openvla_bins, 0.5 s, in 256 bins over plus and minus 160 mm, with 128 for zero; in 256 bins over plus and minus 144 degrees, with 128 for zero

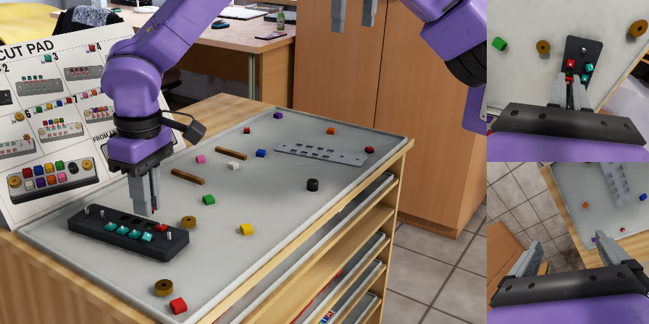R 248 -312 1160, 1 90 43, -77 28 -57, 94. L -150 66 799, 1 90 44, -46 39 -80, 12. Base. Camera 469, -1 -90 -43

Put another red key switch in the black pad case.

128 128 128 128 128 128 255 129 136 132 128 128 128 1 128 128 128
